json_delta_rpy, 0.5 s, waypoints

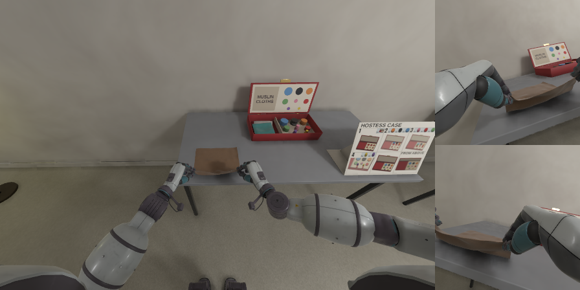R 538 -117 86, 56 44 -70, 78 0 63, 0, tips 20 46 155, 27 62 154, 9 56 78. L 532 131 80, 55 -43 -71, -79 -2 -61, 0, tips 21 -49 154, 25 -64 155, 9 -55 79. Base. Head 0 48. Camera 127 0 732, 67 0 -74, 0 -100 0

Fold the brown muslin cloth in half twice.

{"right": {"position": {"x": 27.9, "y": 0.6, "z": 22.9}, "rotation": {"roll": -0.6, "pitch": 11.8, "yaw": 0.0}, "thumb": {"thumb_x": 2.4, "thumb_y": 18.5, "thumb_z": -5.8}, "index": {"index_x": 1.2, "index_y": -12.4, "index_z": -5.0}, "middle": {"middle_x": 0.0, "middle_y": 0.0, "middle_z": -0.1}}, "left": {"position": {"x": 28.7, "y": 0.5, "z": 24.4}, "rotation": {"roll": -0.2, "pitch": 11.3, "yaw": 0.0}, "thumb": {"thumb_x": 1.5, "thumb_y": -17.4, "thumb_z": -5.0}, "index": {"index_x": 2.5, "index_y": 14.2, "index_z": -4.7}, "middle": {"middle_x": 0.0, "middle_y": 0.0, "middle_z": 0.5}}, "base": {"forward": -0.1, "left": 0.0, "turn_left": 0.0}, "head": {"pan": 0.1, "tilt": 0.0}}
